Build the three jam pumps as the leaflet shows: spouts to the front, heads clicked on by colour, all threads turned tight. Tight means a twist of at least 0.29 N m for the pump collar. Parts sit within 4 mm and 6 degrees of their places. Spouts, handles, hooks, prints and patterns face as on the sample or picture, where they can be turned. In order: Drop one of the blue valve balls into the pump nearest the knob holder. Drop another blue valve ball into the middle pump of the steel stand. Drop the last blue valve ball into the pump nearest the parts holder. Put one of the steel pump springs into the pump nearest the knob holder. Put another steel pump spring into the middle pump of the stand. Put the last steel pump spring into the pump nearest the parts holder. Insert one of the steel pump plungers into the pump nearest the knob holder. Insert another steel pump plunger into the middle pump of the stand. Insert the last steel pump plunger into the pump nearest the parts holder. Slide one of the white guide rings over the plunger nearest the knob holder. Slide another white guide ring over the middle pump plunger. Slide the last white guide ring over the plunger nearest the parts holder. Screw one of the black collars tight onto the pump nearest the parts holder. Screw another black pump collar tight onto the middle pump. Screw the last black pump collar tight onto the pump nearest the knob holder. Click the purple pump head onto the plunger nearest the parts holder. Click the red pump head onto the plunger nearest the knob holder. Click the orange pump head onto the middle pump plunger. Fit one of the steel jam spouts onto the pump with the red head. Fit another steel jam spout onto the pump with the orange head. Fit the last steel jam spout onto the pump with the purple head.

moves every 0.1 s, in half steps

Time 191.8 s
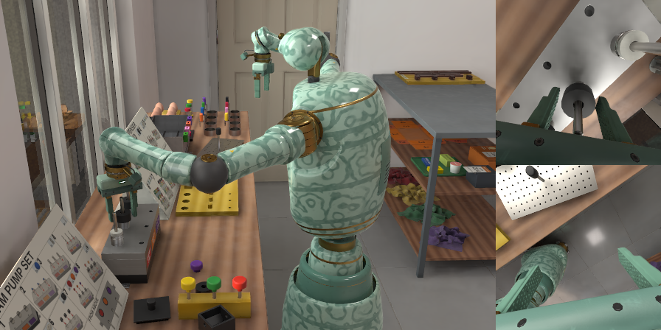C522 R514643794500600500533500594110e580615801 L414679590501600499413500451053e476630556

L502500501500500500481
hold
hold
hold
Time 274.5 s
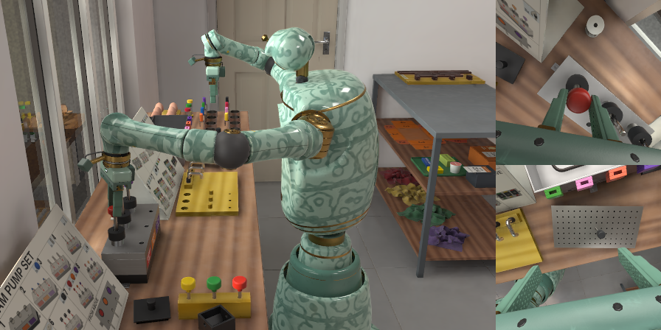C522 R466643777500600500501500600110e526615804 L414663567490599494451501587031e489613552

L501506498
hold
hold
hold
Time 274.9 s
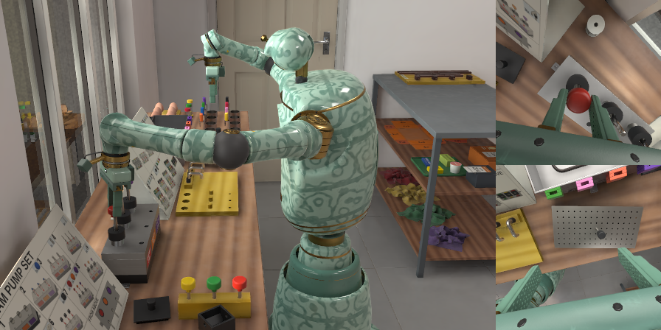C522 R466643777500600500501500600110e526615804 L414663567491599494451501587031e489613552

R488498503 L500506500501500498516
R471494509 L500502500
R446490515 L500486500
R427486521 L503470500
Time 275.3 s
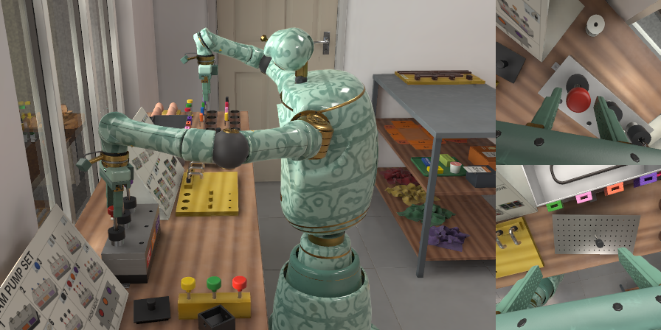C522 R457641779501600500501500600110e521614803 L414662567491599495451501587047e489613553

R415484524 L510462500
R411484526 L522460501501500498500
R408484526 L549464501502500494500
R409484525 L576470502503498492500
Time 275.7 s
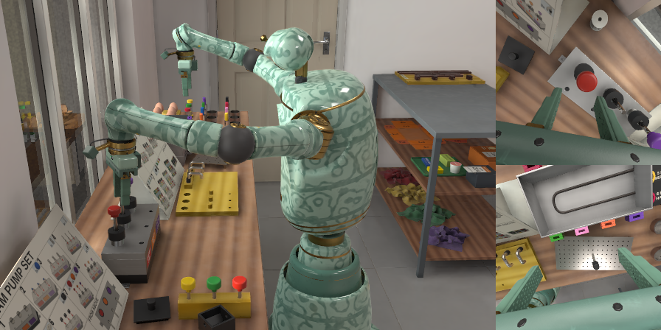C522 R437638785501600500501500600110e506609795 L422654568494600495451501587047e492609550

R412482524 L594478500505498494500
R420484523 L603486499505500494500
R440490517 L600490500503500492500
R462494511 L594494500504500491500
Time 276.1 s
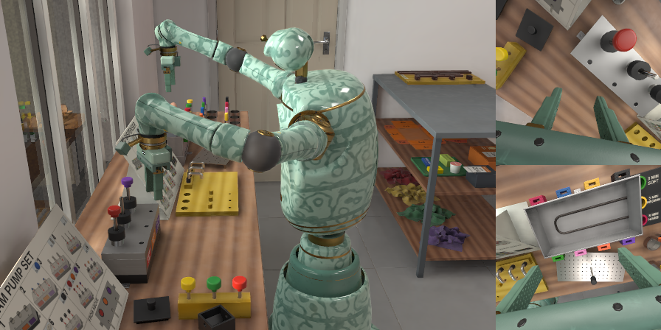C522 R422635790501600500501500600110e490606782 L443651568498600498450501587047e507609540

R482496507 L572498501
L547500500504500495500
L524498501
hold
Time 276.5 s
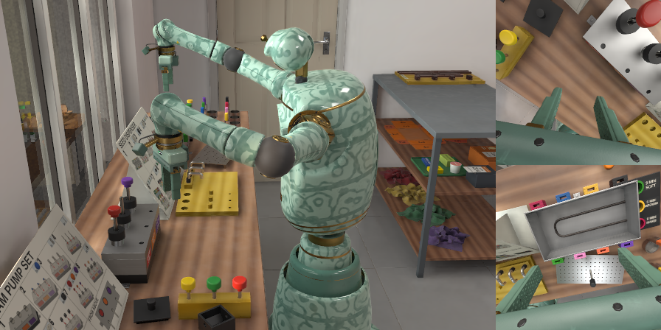C522 R421635790501600501501499600110e487605779 L452650568500600500450500587047e514611536

hold
hold
B499499501
B498496503
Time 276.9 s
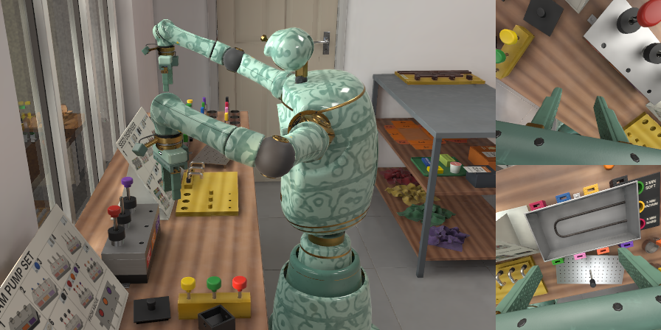C522 R421635790501600501501499600110e487605780 L452650568501600500450500587047e514611536

B496492506
B494488510
B492484514
B490481517
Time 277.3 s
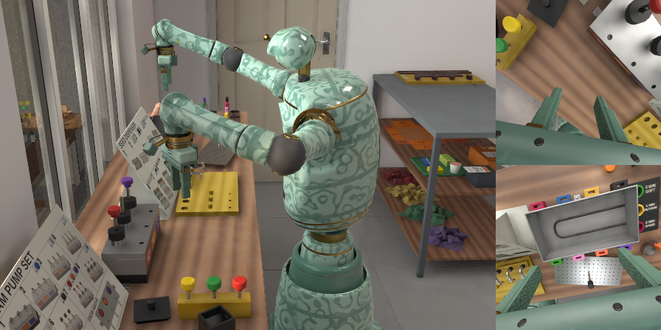C522 R419635791500600501497499600110e487605782 L459650570501600500447500585047e521611540

B488477520
B486473524
B484469527
B482466529
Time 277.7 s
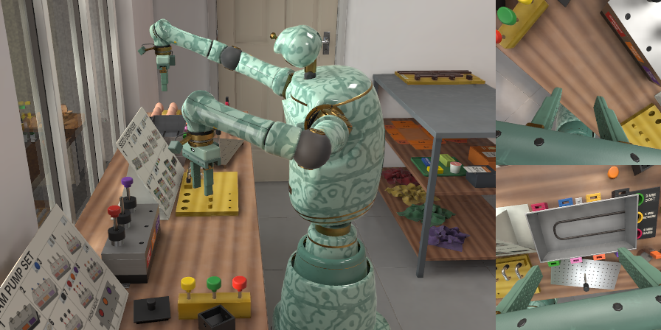C522 R417635792500600501489499599110e485605788 L473650574501600500441500581047e536611549

B481463531
B480461534
B479458536
B478456538
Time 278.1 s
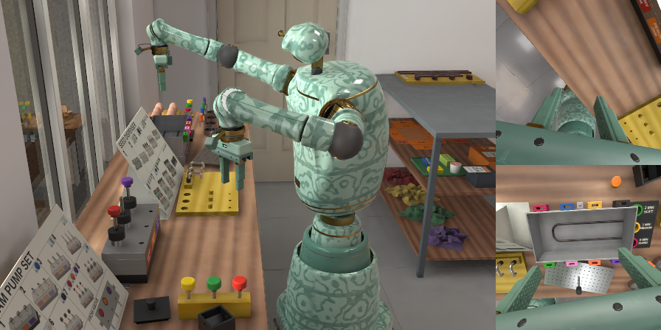C522 R413635793500600501479499598110e481605797 L492650583501600500433500574047e557611564

B478454540
B477452541
B476451541
B475450543
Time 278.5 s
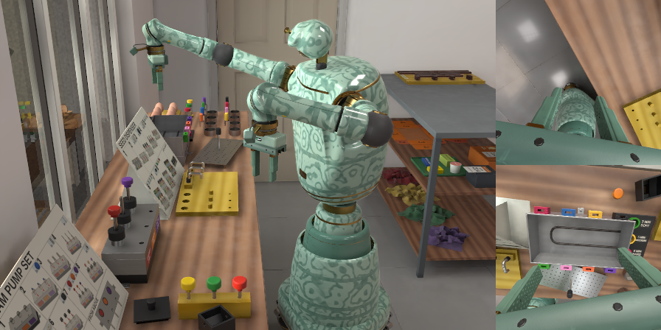C522 R409635795500600501468499595110e475605806 L511650594501600500425500566047e580611585

B475450544
B475450543
B475450543
B475450542
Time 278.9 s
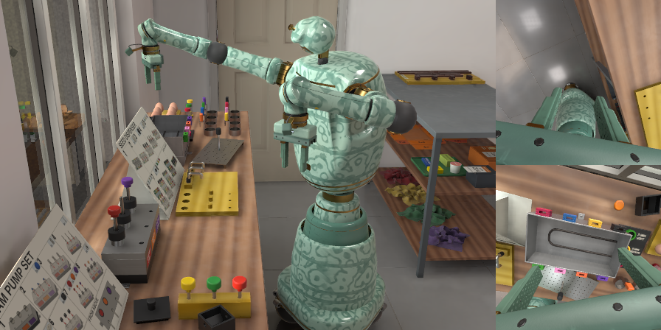C522 R404635795500600501454499589110e468605815 L535650612501600500416500554047e602611610

L500500500 B476450542
B477452541
B477454540
B478456538
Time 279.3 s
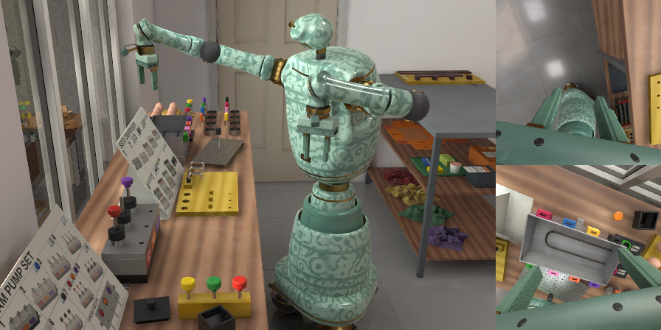C522 R399635795500600501444499583110e460605823 L550650628501600501410500544047e619611637

B479457537
B479459535
B481463532
B483466529
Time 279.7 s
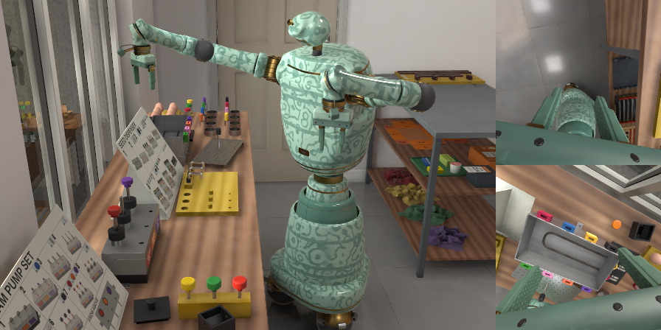C522 R395635795500600501436499577110e453605829 L563650645500600500406500534047e631611661

B484469527
B485472524
B487475521
B489479518
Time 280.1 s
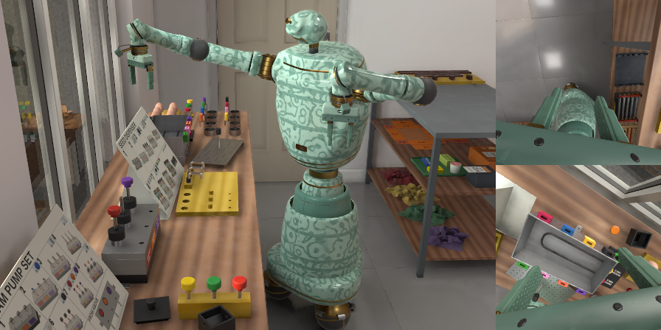C522 R392635794500600501430499571110e447605833 L572650659500600500403500526047e638611679

B491483515
B493487511
B496491508
B498495504
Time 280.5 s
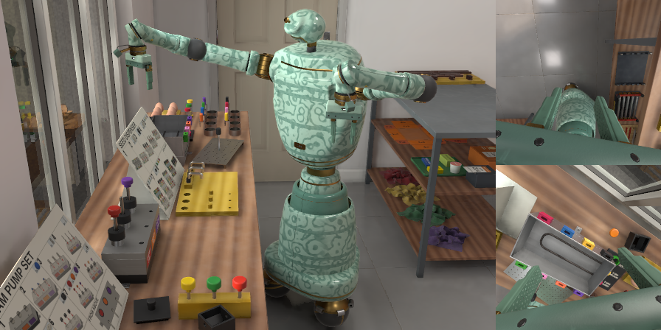C522 R391635794500600501427499569110e444605835 L575650664500600501403500523047e640611688

hold
hold
hold
hold
hold
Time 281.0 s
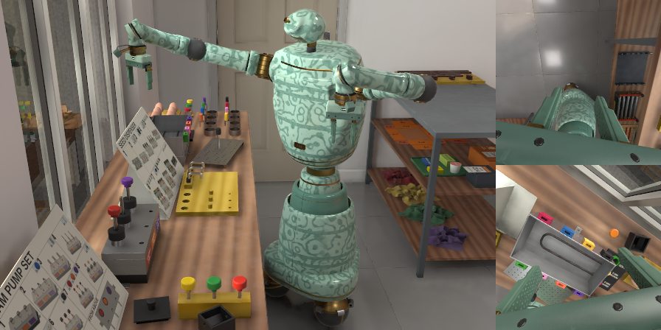C522 R391635794500600501427499569110e444605835 L575650664500600501403500523047e640611688

R502498501500454500500
R502498501500408500500
R500500500500392500500
R500500500500390500500e500508497
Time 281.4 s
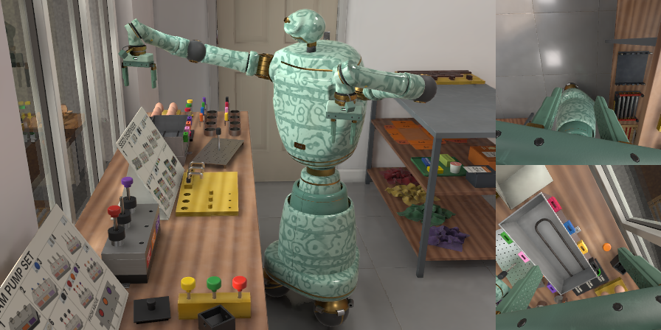C522 R391635794500600500405500530110e444608834 L575650664500600501403500523047e640611688

R502500501500392500500e499496502
R500500503500398500460
R497512508500432500460
R494526515500466500460
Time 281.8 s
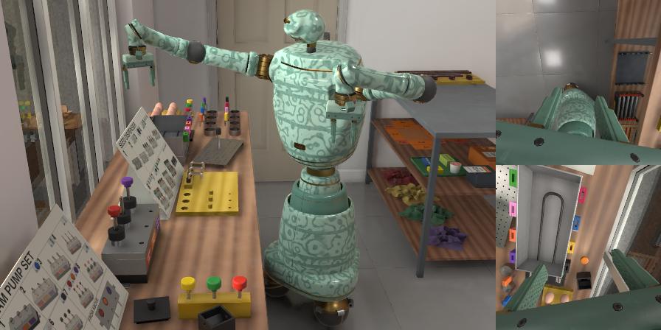C522 R391636794500600500413500451077e443609834 L575650664500600501403500523047e640612688

R490544527500474500470
R485558534500468500500
R483564537500466500500
R483566537500466500500e496538532
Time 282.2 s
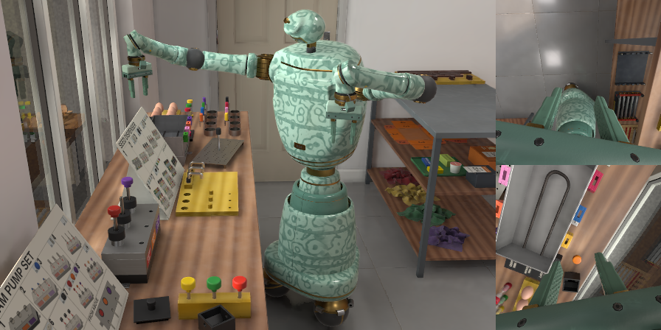C522 R388648801500600501426501432047e442618841 L575650664500600501403500523047e640612688

R485566536498466499500
R485564536498466499500
R484566535500466500500
R483566537500466500500
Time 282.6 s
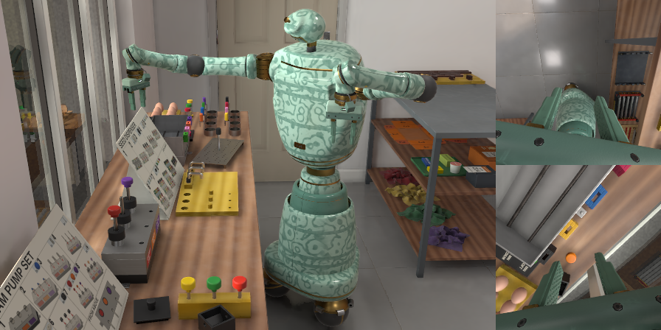C522 R384663809501600501446501416047e442626847 L575650664500600501403500523047e640611688

R484564538500464500500
R484564538498464499500
R483564537498466499500
R484564535500466500500
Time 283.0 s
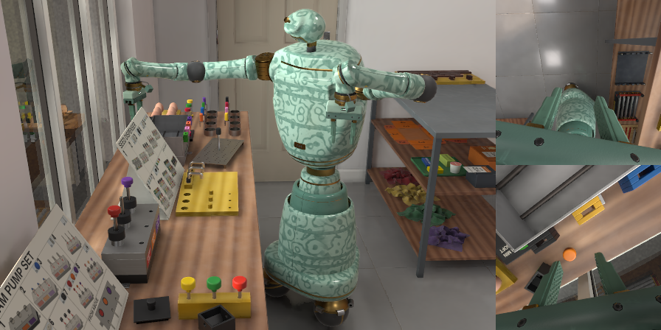C522 R380678817503600501471501404047e442633850 L575650664500600501403500523047e640611688

R484564535500464500500
R485562534500466500500
R489548529500474500500
R493532520499482502500
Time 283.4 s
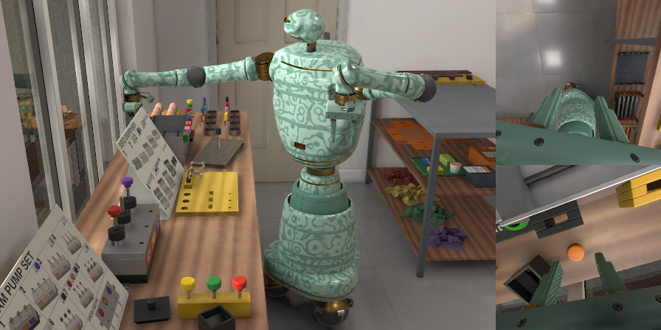C522 R377691825503600501495501400047e443638849 L575650664500600501403500523047e640611688

R496516509499490502500
hold
hold
hold
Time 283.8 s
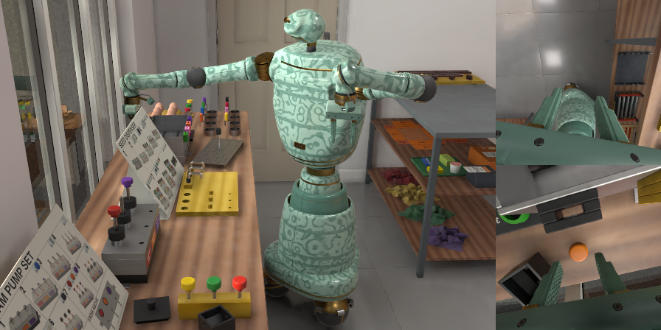C522 R376693826503600501499501400047e443639849 L575650664500600501403500523047e640611688

hold
hold
R502512501
R502526501
R502540501
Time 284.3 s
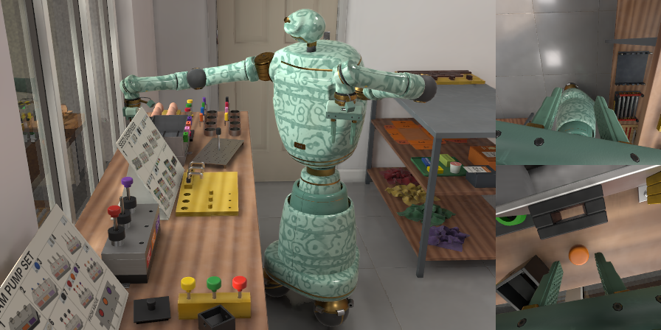C522 R377697826503600501499501400047e443640849 L575650664500600501403500523047e640611688

R502546501
R502542501
R500530500500500500500
R500514500
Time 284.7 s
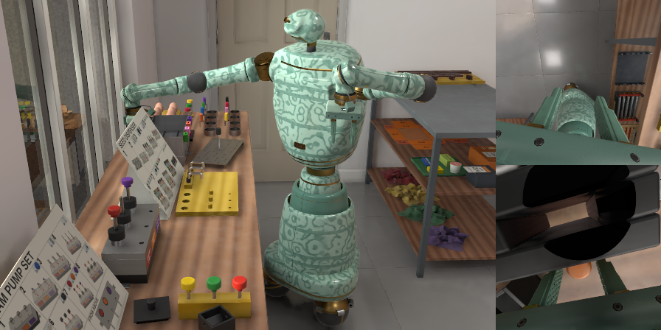C522 R377706826503600501499501400047e444643846 L575650664500600501403500523047e640611688

R500502500
hold
R502498501500500500460
R502498501500500500460
R500500500500500500460
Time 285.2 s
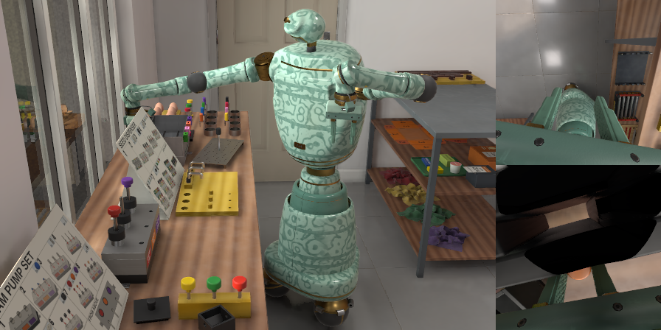C522 R377706826503600501499501400032e444643846 L575650664500600501403500523047e640611688

R500498500500500500490
R500498500500500500490
R502500501500500500490
R502500501
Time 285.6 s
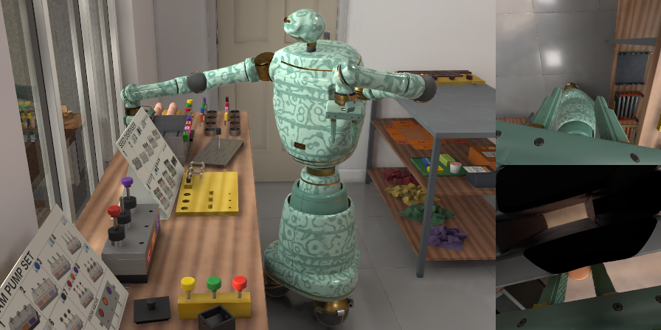C522 R377706826503600501499501400031e444643846 L575650664500600501403500523047e640611688

hold
hold
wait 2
R500482500
R500462500
